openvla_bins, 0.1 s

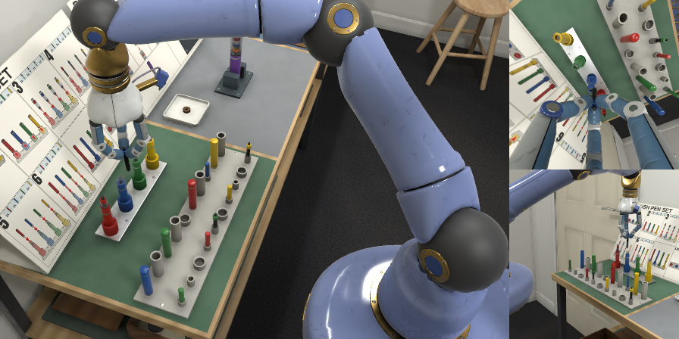R -230 -36 842, -7 66 75, 21 75 -63, 6, tips 0 -11 146, 10 5 147, -9 5 147. Base. Camera 801, 7 -65 -75

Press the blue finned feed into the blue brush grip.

125 131 130 128 128 128 0 128 128 128 128 128 128 128 128 128 128 128 128
